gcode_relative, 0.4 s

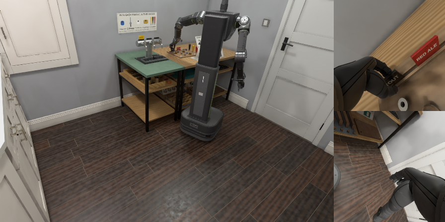R 163 -301 603, -7 -18 -98, 99 13 -10, 81, tips 13 -10 103, 18 89 104, 3 90 105, -11 90 102, -24 88 86. L 365 706 794, 0 0 -100, -35 -94 0, 20, tips 13 -23 104, 20 -56 105, 6 -55 105, -9 -34 55, -18 -33 50. Base. Camera -1875 -669 1515, 71 45 -55, 56 -83 5

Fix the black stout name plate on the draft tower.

T2 G91 G1 X0.0 Y0.0 Z0.0 A0.0 B0.0 C0.0 S7.8
T2 M100 (thumb) -0.5 -3.1 0.0
T2 M100 (index) 0.0 5.0 0.1
T2 M100 (middle) 0.0 5.2 0.1
